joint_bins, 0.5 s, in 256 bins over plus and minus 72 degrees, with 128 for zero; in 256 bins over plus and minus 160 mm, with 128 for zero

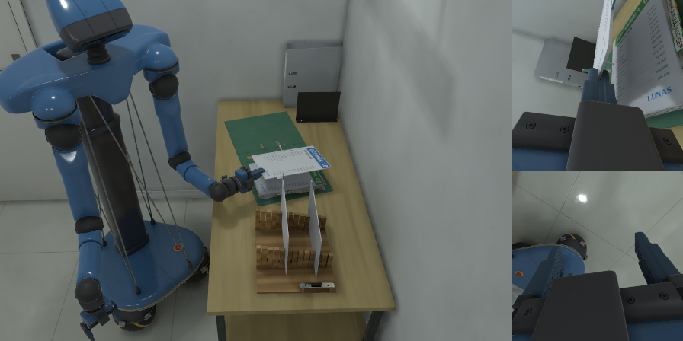R joints 31 14 90 0 -104 -31, 459 -443 713, 0 0 -100, 0 -100 0, 94. L joints -10 2 104 -86 -94 -5, 466 370 909, 13 99 -9, 16 -11 -98, 2. Torso joints 576. Base. Camera 1364 -660 2155, -50 55 -67, 74 67 1

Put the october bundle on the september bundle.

128 128 128 128 128 128 255 129 121 117 122 131 133 0 128 128 128 128
